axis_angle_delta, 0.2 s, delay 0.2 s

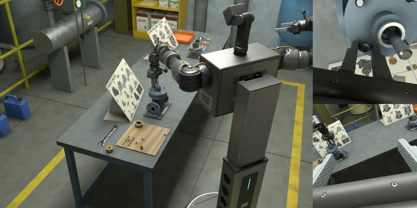R 334 -521 1393, 82 49 -29, 50 -87 -4, 110. L 683 161 977, 0 1 -100, -42 91 1, 24. Base. Camera -1101 979 2118, 76 -35 -55, -42 -91 0

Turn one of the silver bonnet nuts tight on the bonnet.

right position: 0.0 0.0 0.0
left position: 0.0 0.0 0.0; gripper: 0.0
base: 0.0 0.0 0.0
